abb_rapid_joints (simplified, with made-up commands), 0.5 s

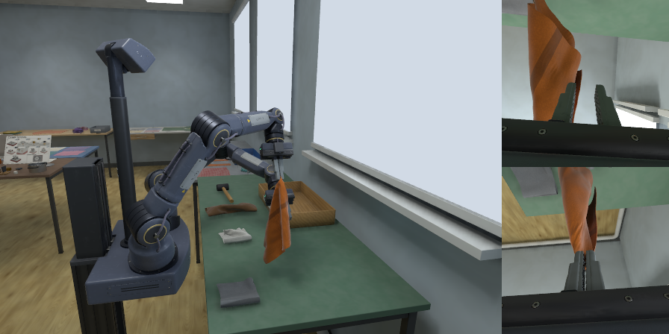R joints -25 40 15 62 -51 111 125, 500 -122 390, 0 -52 -85, 100 -1 0, 2. L joints 18 61 50 83 -4 40 -79, 538 -80 220, -1 -87 -50, 100 -1 0, 24. Torso joints 596. Base. Camera 198 -1098 688, 19 95 -25, 98 -20 0
T_ROB_R: MoveAbsJ [-24.7,39.9,15.4,62.0,-51.2,111.4,124.8], v10, fine, tool0;
T_ROB_R: g_MoveTo 2.0;
T_ROB_L: MoveAbsJ [17.6,61.5,49.5,83.1,-3.5,40.0,-78.8], v10, fine, tool0;
T_ROB_L: g_MoveTo 24.1;
Set_torso [595.7];
Set_base [0.0,0.0,0.0];

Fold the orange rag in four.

T_ROB_R: g_MoveTo 0.0;
T_ROB_L: MoveAbsJ [13.4,63.2,48.4,81.1,-3.9,38.0,-77.1], v60, fine, tool0;
